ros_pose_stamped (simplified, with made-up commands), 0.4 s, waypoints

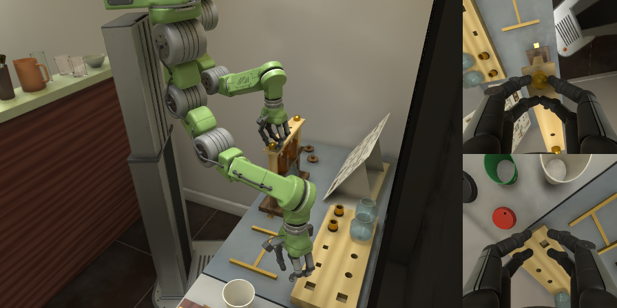R 369 -502 131, 0 0 -100, -48 88 0, 24, tips 19 -20 146, 18 20 147, -18 20 146, -18 -20 147. L 349 -52 276, 4 7 -100, -78 63 1, 22, tips 19 19 147, 18 -20 146, -18 -6 142, -18 6 142. Base. Camera 277 -1140 878, -7 86 -51, 100 5 -6
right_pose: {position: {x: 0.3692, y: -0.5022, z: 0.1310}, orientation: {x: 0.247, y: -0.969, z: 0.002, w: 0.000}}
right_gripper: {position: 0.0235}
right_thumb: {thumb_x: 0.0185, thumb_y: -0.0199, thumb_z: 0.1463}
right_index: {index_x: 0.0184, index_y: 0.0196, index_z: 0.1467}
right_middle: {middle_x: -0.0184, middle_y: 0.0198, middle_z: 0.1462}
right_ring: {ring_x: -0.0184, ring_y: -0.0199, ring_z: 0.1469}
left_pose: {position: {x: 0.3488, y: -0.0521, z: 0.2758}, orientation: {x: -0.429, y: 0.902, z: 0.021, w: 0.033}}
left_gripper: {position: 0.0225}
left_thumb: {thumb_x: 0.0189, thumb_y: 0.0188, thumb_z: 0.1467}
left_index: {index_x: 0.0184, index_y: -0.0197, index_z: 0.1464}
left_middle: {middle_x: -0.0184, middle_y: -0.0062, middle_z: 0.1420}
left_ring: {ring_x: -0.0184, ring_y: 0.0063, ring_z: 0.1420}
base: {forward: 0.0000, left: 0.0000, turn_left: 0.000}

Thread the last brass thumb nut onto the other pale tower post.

right_pose: {position: {x: 0.3693, y: -0.5022, z: 0.1310}, orientation: {x: 0.247, y: -0.969, z: 0.002, w: 0.000}}
right_index: {index_x: 0.0184, index_y: 0.0195, index_z: 0.1467}
right_middle: {middle_x: -0.0184, middle_y: 0.0197, middle_z: 0.1463}
right_ring: {ring_x: -0.0184, ring_y: -0.0198, ring_z: 0.1470}
left_pose: {position: {x: 0.3562, y: -0.0655, z: 0.2753}, orientation: {x: 0.016, y: 0.999, z: 0.000, w: 0.034}}
left_gripper: {position: 0.0076}
left_thumb: {thumb_x: 0.0187, thumb_y: 0.0047, thumb_z: 0.1406}
left_index: {index_x: 0.0184, index_y: 0.0002, index_z: 0.1386}
left_middle: {middle_x: -0.0184, middle_y: -0.0012, middle_z: 0.1396}
left_ring: {ring_x: -0.0184, ring_y: 0.0014, ring_z: 0.1396}
base: {forward: -0.0001, left: -0.0001, turn_left: 0.000}
